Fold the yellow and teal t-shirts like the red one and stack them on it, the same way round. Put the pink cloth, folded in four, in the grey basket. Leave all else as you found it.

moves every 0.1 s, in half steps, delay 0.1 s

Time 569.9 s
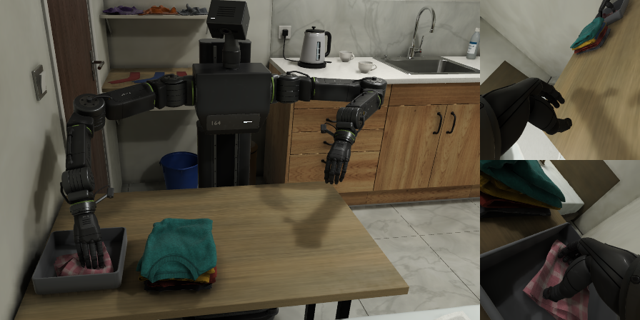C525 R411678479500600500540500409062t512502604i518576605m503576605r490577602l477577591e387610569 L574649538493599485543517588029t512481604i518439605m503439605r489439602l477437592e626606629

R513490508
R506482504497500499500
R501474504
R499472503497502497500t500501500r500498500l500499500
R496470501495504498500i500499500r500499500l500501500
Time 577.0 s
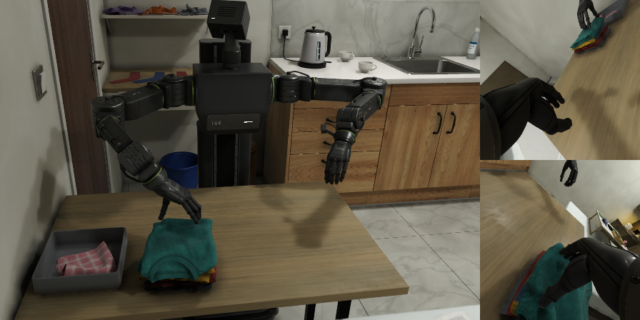C525 R464655491500600500600500502081t513492604i518586605m503586605r489587602l476585587e406606553 L574649538493599485543517588029t512481604i518439605m503439605r489439602l477437592e626606629

R499526503
R499524503
R499520503
R499516503
R501512502
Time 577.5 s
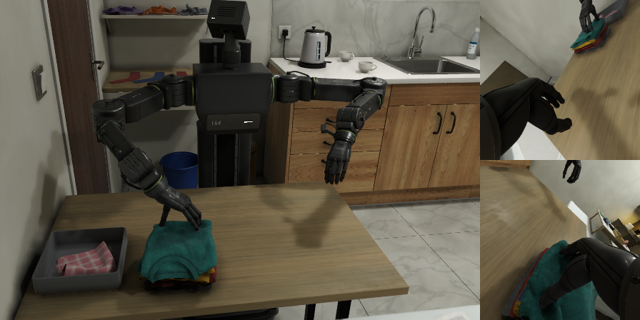C525 R464660491500600500600500502081t513492604i518586605m503586605r489587602l476585587e406609553 L574649538493599485543517588029t512481604i518439605m503439605r489439602l477437592e626606629

R501510502
hold
R498504501
hold
hold
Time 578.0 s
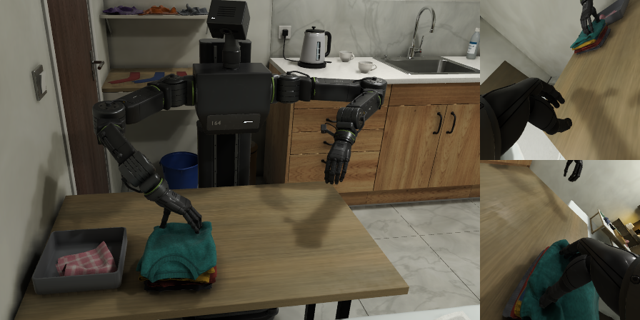C525 R464662491500600500600500502081t513492604i518586605m503586605r490587602l476585587e407610553 L574649538493599485543517588029t512481604i518439605m503439605r489439602l477437592e626606629

R499500503
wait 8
R499500503
hold
hold
hold
hold
hold
hold
hold
Rt500501500
hold
hold
hold
hold
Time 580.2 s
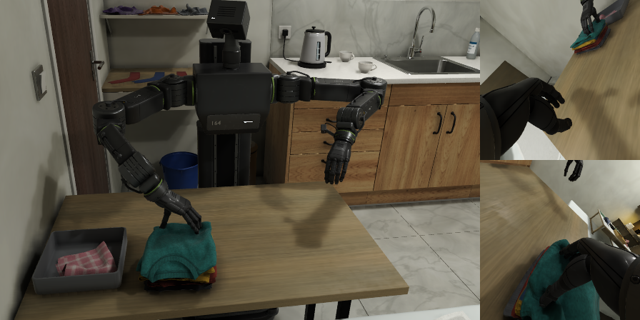C525 R464663491500600500600500502081t513493604i518586605m503586605r490587602l476585587e406610553 L574649538493599485543517588029t512481604i518439605m503439605r489439602l477437592e626606629

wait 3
R499496503
R499490503
R499482503
R499474503e500482500
R499462503500502500500
R499452503499504498500m500499500r500499500
R499442504501508496500t500505501i500498500m500498500r500495500l500496502
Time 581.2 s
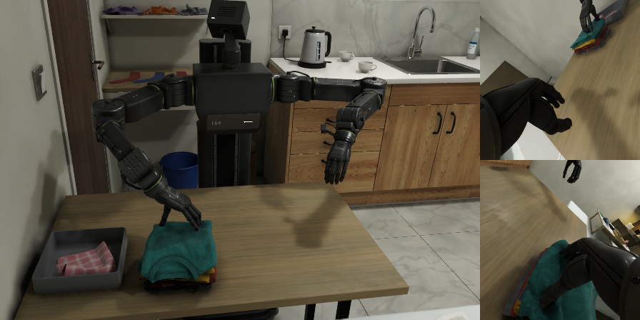C525 R464659491500600500600500502081t513493604i518586605m503586605r490587602l476585587e406608553 L574649538493599485543517588029t512481604i518439605m503439605r489439602l477437592e626606629

R499434509500512494500t500512503i499495502m500496501
R498434513500516494500t500500501i499500500m500499500r500500499l500499500
R500438517499520492500t500500501i500499500m500498500r500501500
R500448523499526492500t500503501i500496501m500498500l500502499
R500458530499530492500t500498500i501500500m500501500r500499500l500501500
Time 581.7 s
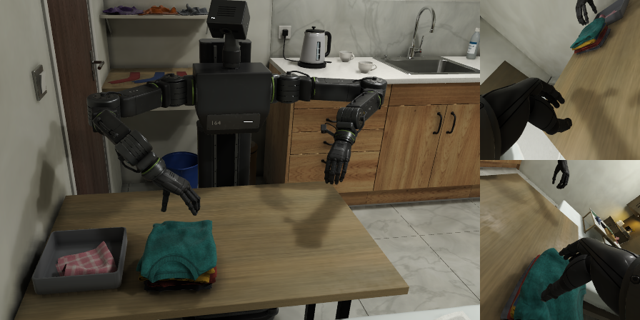C525 R464648492504600499600496494074t513497606i517584606m503584606r490584602l477583588e402603556 L574649538493599485543517588029t512481604i518439605m503439605r489439602l477437592e626605629

R500466536499534492500t500504501i500499500m500499500e452480540
R501470544497536492500t500495499i500502499r500498500l500502499
R501474552497538492500t500499500i500501500m500499500r500499500l500498501
R503476556497538492500t500510501i500496501m500497500r500499500
R502480561497538492500t500500499i500498500m500499500r500499500
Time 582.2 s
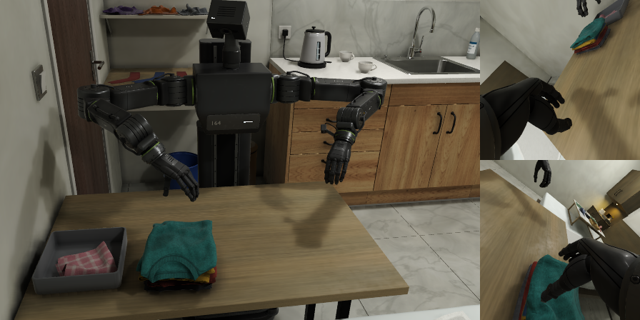C525 R464641499508600497595491471073t513497605i518583606m503582606r490582602l476585588e392599564 L574649538493599485543517588029t512481604i518439605m503439605r489439602l477437592e626606629

R502482561497538492500t500503500i500498500m500499499r500498500l500498501
R505486562499538492500t500492498i500504499m500499500
R505488562499538492500t500497499i500501499
R505490562498538494500t500506500i500497500m500497500r500499500
R505492562498538494500t500500499i500500499m500499500r500499500l500499500
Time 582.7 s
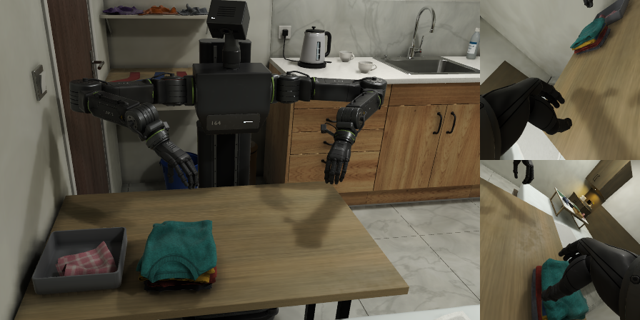C525 R465638510511599492584487448070t513498605i518582606m503580605r490580602l476581589e384598574 L574649538493599485543517588029t512481604i518439605m503439605r489439602l477437592e626606629

R506492559498538494500t500500499i500501500
R506494555499536496500t500505500i500497500m500497500r500499500
R504496549499530496500t500499500i500498500m500499500e488494521
R504498541499524498500t500499500
R502498531499518498500m500501500
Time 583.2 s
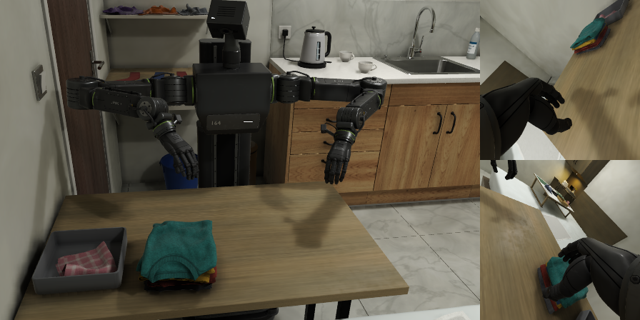C525 R466637521511599488569484429062t513503605i518578606m503577605r490579602l476580590e380598580 L574649538493599485543517588029t512481604i518439605m503439605r489439602l477437592e626606629

R501498521499512498500
hold
hold
hold
hold
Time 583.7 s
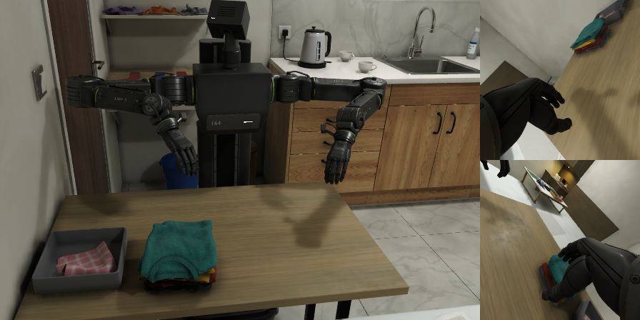C525 R466636525511598486562482424066t512500604i518579606m503578605r490579602l476580590e379597582 L574649538493599485543517588029t512481604i518439605m503439605r489439602l477437592e626606629

hold
hold
hold
hold
hold
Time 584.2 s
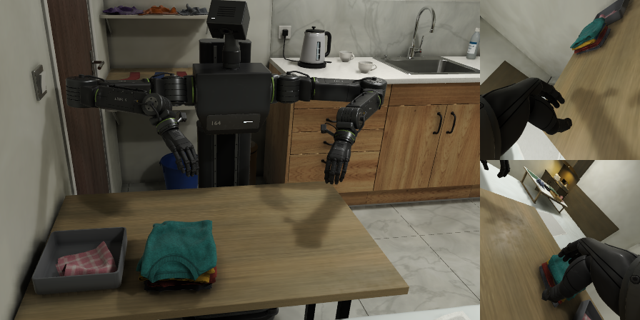C525 R466636525511598487562482424066t512500604i518579606m503578605r490579602l476580590e379597582 L574649538493599485543517588029t512481604i518439605m503439605r489439602l477437592e626606629

hold
hold
hold
hold
hold
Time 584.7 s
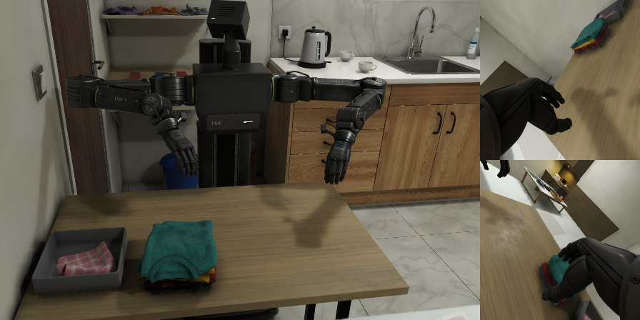C525 R466636525511598487562482424066t512500604i518579606m503578605r490579602l476580590e379597582 L574649538493599485543517588029t512481604i518439605m503439605r489439602l477437592e626606629

done
